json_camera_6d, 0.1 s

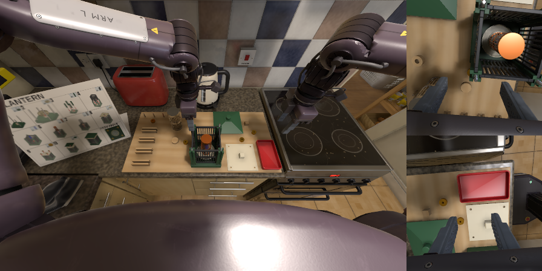R 300 -41 507, 0 54 84, 0 84 -54, 48. L -44 -64 533, 2 54 84, 0 84 -54, 76. Base. Head 0 57. Camera 628, 0 -54 -84
{"right": {"position": [0.300, -0.041, 0.507], "rotation": [1.000, -0.002, 0.003, 0.003, 0.839, -0.543], "gripper": 0.048}, "left": {"position": [-0.044, -0.064, 0.533], "rotation": [1.000, -0.012, -0.019, 0.000, 0.842, -0.539], "gripper": 0.076}, "base": [0.000, 0.000, 0.000], "head": [0.001, 0.999]}

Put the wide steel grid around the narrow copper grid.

{"right": {"position": [0.300, -0.042, 0.507], "rotation": [1.000, -0.002, 0.003, 0.004, 0.840, -0.543], "gripper": 0.048}, "left": {"position": [-0.078, -0.092, 0.559], "rotation": [1.000, -0.008, -0.012, 0.000, 0.843, -0.538], "gripper": 0.076}, "base": [0.000, 0.000, 0.000], "head": [0.004, 0.998]}
